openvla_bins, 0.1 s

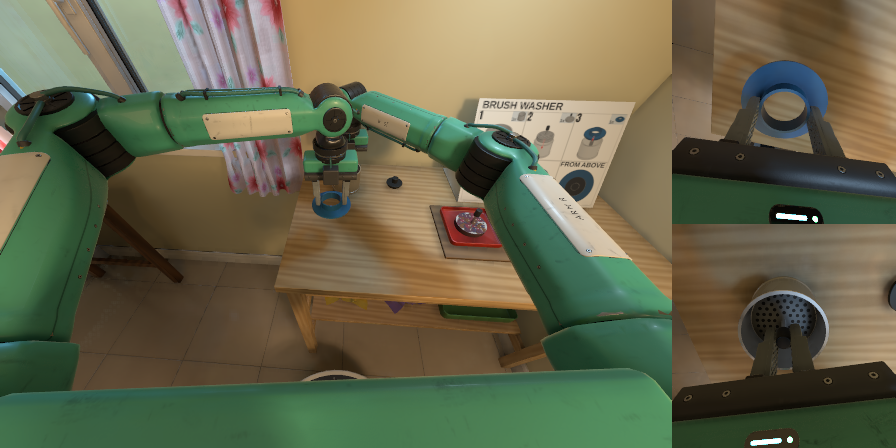R 36 -182 734, 0 66 75, 100 -3 3, 15. L -12 -61 551, 0 67 74, 100 -2 2, 53. Camera 506, 0 -66 -75

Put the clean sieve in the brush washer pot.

128 130 131 127 128 128 96 128 128 128 128 128 128 101
